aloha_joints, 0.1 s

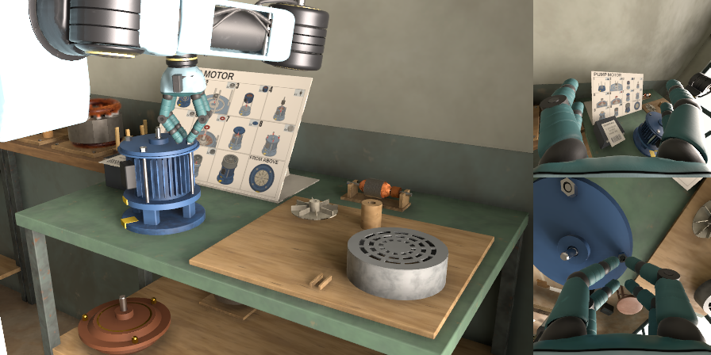R joints 79 31 -83 111 -99 94 -38, 403 -59 194, 1 0 -100, 45 -89 1, 7, tips 19 -11 131, 19 12 131, -19 11 131, -19 -11 131. L joints -1 22 55 127 -81 85 -108, 412 367 404, 80 -60 -7, -55 -77 31, 112, tips 19 66 131, 19 -66 131, -19 -66 131, -19 66 131. Torso joints 772. Base. Camera -441 -784 472, 80 51 -32, 54 -84 -1
[-0.019, 0.382, 0.965, 2.218, -1.419, 1.482, -1.884, 1.00, 0.019, 0.066, 0.131, 0.019, -0.066, 0.131, -0.019, -0.066, 0.131, -0.019, 0.066, 0.131, 1.385, 0.540, -1.457, 1.941, -1.722, 1.644, -0.655, 0.06, 0.019, -0.011, 0.131, 0.019, 0.012, 0.131, -0.019, 0.011, 0.131, -0.019, -0.011, 0.131, 0.772, 0.000, 0.000, 0.000]

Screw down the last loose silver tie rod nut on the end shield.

[-0.019, 0.382, 0.965, 2.218, -1.420, 1.482, -1.884, 1.00, 0.019, 0.066, 0.131, 0.019, -0.066, 0.131, -0.019, -0.066, 0.131, -0.019, 0.066, 0.131, 1.408, 0.560, -1.476, 1.923, -1.703, 1.626, -1.308, 0.06, 0.018, -0.011, 0.131, 0.019, 0.011, 0.131, -0.019, 0.011, 0.131, -0.019, -0.011, 0.131, 0.772, 0.000, 0.000, 0.000]
